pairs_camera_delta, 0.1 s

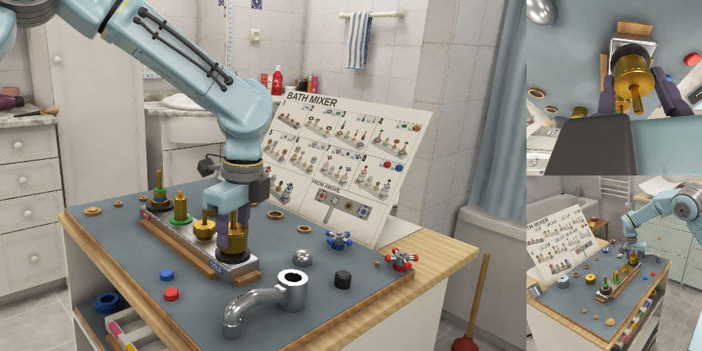R -37 88 680, -4 95 30, -51 24 -82, 46. Base. Camera 1179, 4 -95 -30

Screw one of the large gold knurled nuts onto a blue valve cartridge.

position x=+7 y=+3 z=-8 rotation rx=-1.2 ry=+26.3 rz=+8.4 grip=-10 | base forward=+0 left=+0 turn_left=+0.0
